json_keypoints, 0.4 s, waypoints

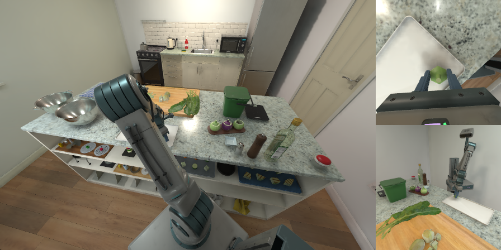R 483 -191 33, -3 -17 -99, -99 11 1, 41. Base. Head -45 42. Camera -16 91 638, 53 -52 -67, -70 -71 0
{"arm": {"points": [485.7, -170.6, 150.9, 513.0, -194.2, 32.5, 452.2, -187.2, 32.9]}, "base": [0.0, 0.0, 0.000], "head": [-0.778, 0.730]}

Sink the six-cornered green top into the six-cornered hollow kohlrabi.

{"arm": {"points": [446.7, -212.7, 203.9, 473.4, -237.9, 85.8, 413.5, -230.3, 86.1]}, "base": [0.0, 0.0, 0.001], "head": [-0.775, 0.731]}
